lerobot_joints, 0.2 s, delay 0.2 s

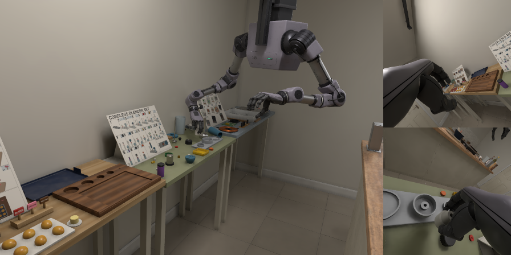R joints -21 37 99 73 -73 -91, 250 -364 870, 1 -1 -100, 7 100 -1, 31, tips 15 22 124, 22 69 126, 5 68 125, -12 43 56, -28 40 51. L joints -40 17 139 0 -19 5, 370 280 1144, 67 -2 -74, -72 22 -66, 40, tips 15 -19 124, 23 -74 125, 5 -75 125, -13 -75 122, -34 -75 109. Torso joints 648. Base. Camera 1277 1230 1393, -50 -83 -26, -86 51 6
{"right_j1.pos": -21.5, "right_j2.pos": 36.8, "right_j3.pos": 99.0, "right_j4.pos": 73.0, "right_j5.pos": -72.6, "right_j6.pos": -91.2, "right_grip.pos": 32, "right_thumb_x.pos": 14.6, "right_thumb_y.pos": 22.4, "right_thumb_z.pos": 124.3, "right_index_x.pos": 22.4, "right_index_y.pos": 68.6, "right_index_z.pos": 125.6, "right_middle_x.pos": 5.0, "right_middle_y.pos": 68.4, "right_middle_z.pos": 124.9, "right_ring_x.pos": -11.7, "right_ring_y.pos": 42.5, "right_ring_z.pos": 55.9, "right_little_x.pos": -27.7, "right_little_y.pos": 39.9, "right_little_z.pos": 50.6, "left_j1.pos": -40.1, "left_j2.pos": 17.0, "left_j3.pos": 138.9, "left_j4.pos": 0.1, "left_j5.pos": -19.2, "left_j6.pos": 5.2, "left_grip.pos": 42, "left_thumb_x.pos": 15.1, "left_thumb_y.pos": -19.0, "left_thumb_z.pos": 124.1, "left_index_x.pos": 22.9, "left_index_y.pos": -74.3, "left_index_z.pos": 125.4, "left_middle_x.pos": 5.0, "left_middle_y.pos": -74.6, "left_middle_z.pos": 125.3, "left_ring_x.pos": -13.3, "left_ring_y.pos": -74.7, "left_ring_z.pos": 121.8, "left_little_x.pos": -33.9, "left_little_y.pos": -75.0, "left_little_z.pos": 109.5, "t1.pos": 647.8, "forward.pos": 0.0, "left.pos": 0.0, "turn_left.pos": 0.0}

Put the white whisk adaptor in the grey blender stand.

{"right_j1.pos": -11.5, "right_j2.pos": 19.3, "right_j3.pos": 97.3, "right_j4.pos": 55.1, "right_j5.pos": -91.5, "right_j6.pos": -100.3, "right_grip.pos": 17, "right_thumb_x.pos": 20.6, "right_thumb_y.pos": 63.4, "right_thumb_z.pos": 107.2, "right_index_x.pos": 20.4, "right_index_y.pos": 45.7, "right_index_z.pos": 117.7, "right_middle_x.pos": 5.0, "right_middle_y.pos": 48.6, "right_middle_z.pos": 116.0, "right_ring_x.pos": -11.6, "right_ring_y.pos": 42.7, "right_ring_z.pos": 55.7, "right_little_x.pos": -27.3, "right_little_y.pos": 39.3, "right_little_z.pos": 51.0, "left_j1.pos": -40.1, "left_j2.pos": 17.1, "left_j3.pos": 138.8, "left_j4.pos": 0.2, "left_j5.pos": -19.2, "left_j6.pos": 5.3, "left_grip.pos": 42, "left_thumb_x.pos": 15.2, "left_thumb_y.pos": -18.9, "left_thumb_z.pos": 124.1, "left_index_x.pos": 22.7, "left_index_y.pos": -73.8, "left_index_z.pos": 125.3, "left_middle_x.pos": 5.0, "left_middle_y.pos": -74.0, "left_middle_z.pos": 125.3, "left_ring_x.pos": -13.6, "left_ring_y.pos": -75.1, "left_ring_z.pos": 121.7, "left_little_x.pos": -34.0, "left_little_y.pos": -75.2, "left_little_z.pos": 109.5, "t1.pos": 647.9, "forward.pos": 0.0, "left.pos": 0.0, "turn_left.pos": 0.0}
